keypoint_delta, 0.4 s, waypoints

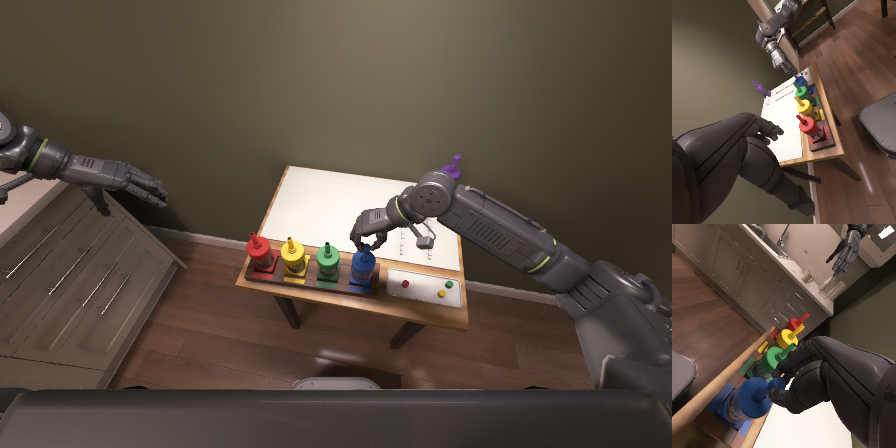R 71 516 297, -2 100 -4, -99 -2 12, 11, tips 13 25 104, 21 49 106, 6 50 105, -8 36 47, -18 35 43. L -390 389 311, -1 100 0, -97 0 -26, 81, tips 13 10 103, 18 -89 104, 3 -90 105, -11 -90 102, -24 -88 86. Base. Head 0 55. Camera 1557, 0 82 57, 100 0 0

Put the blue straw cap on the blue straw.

R499503500491499500513500498t502513496i497492497m499494498r500499501l501499501 L500500501501500497500500499 B500500500 E502500
